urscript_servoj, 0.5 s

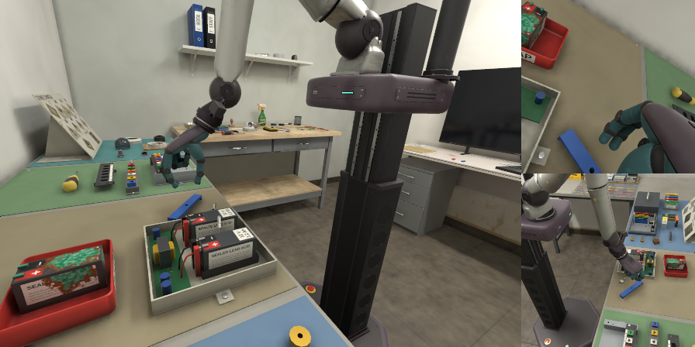R joints 13 57 4 114 2 -25 0, 508 -55 90, -5 7 -100, 97 -21 -6, 37, tips 15 21 124, 24 72 125, 7 73 125, -10 40 66, -22 39 60. Torso joints 906. Base. Camera 595 512 298, -44 -84 -31, -89 45 4
servoj([0.2308, 0.9998, 0.0647, 1.9882, 0.0292, -0.4296, -0.0054])
rq_move(157)
set_thumb([0.015, 0.021, 0.124])
set_index([0.024, 0.072, 0.125])
set_middle([0.007, 0.073, 0.125])
set_ring([-0.010, 0.040, 0.066])
set_little([-0.022, 0.039, 0.060])
set_torso([0.906])
set_base([0.000, 0.000, 0.0000])

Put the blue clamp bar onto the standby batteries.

servoj([-0.0193, 1.1256, -0.0891, 1.9328, 0.5121, -0.5233, 0.0585])
rq_move(156)
set_index([0.023, 0.072, 0.125])
set_little([-0.021, 0.039, 0.060])
